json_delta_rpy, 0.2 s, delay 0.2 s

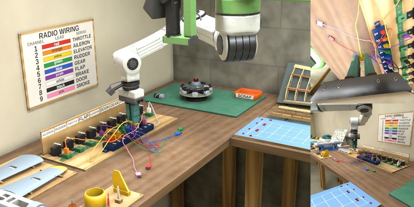R 731 70 140, -1 -2 -100, 99 -13 -1, 17. Base. Camera -406 1360 756, 59 -74 -31, -79 -61 -3

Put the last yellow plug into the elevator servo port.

{"arm": {"position": {"x": 50.7, "y": -22.1, "z": -5.0}, "rotation": {"roll": 12.6, "pitch": -0.5, "yaw": 2.5}, "grip": 0.00}}
